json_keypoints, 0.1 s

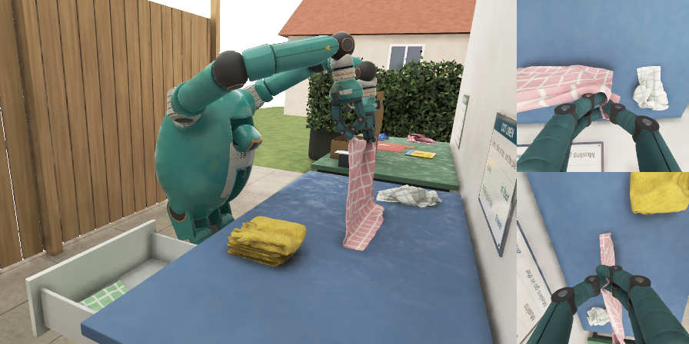R 570 -177 1152, 20 7 -98, -98 9 -19, 0, tips 0 0 143, 12 -1 145, -12 3 148. L 578 137 1098, 19 1 -98, 7 100 3, 0, tips 0 7 145, 12 -2 147, -12 -4 144. Base. Camera 780 -1163 1290, -43 86 -26, 89 46 4
{"right": {"points": [546.3, -185.4, 1268.8, 580.1, -177.9, 1153.5, 560.6, -176.1, 1149.6], "thumb": [0.0, 0.1, 143.3], "index": [11.5, -1.2, 144.9], "middle": [-11.5, 3.3, 148.1]}, "left": {"points": [554.6, 135.3, 1215.5, 578.4, 146.7, 1098.0, 576.9, 126.7, 1097.5], "thumb": [0.0, 6.6, 145.2], "index": [11.5, -2.1, 147.2], "middle": [-11.5, -4.2, 143.8]}, "base": [0.0, 0.0, 0.000]}

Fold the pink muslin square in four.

{"right": {"points": [528.0, -185.6, 1244.8, 555.7, -177.8, 1127.9, 536.0, -176.2, 1125.0], "thumb": [0.0, 19.5, 130.9], "index": [11.5, -16.9, 135.8], "middle": [-11.5, -18.6, 135.6]}, "left": {"points": [534.3, 136.6, 1189.3, 553.1, 147.6, 1070.9, 551.3, 127.7, 1070.4], "thumb": [0.0, -17.0, 130.9], "index": [11.5, 18.7, 135.5], "middle": [-11.5, 6.6, 138.7]}, "base": [-0.2, 0.0, 0.000]}
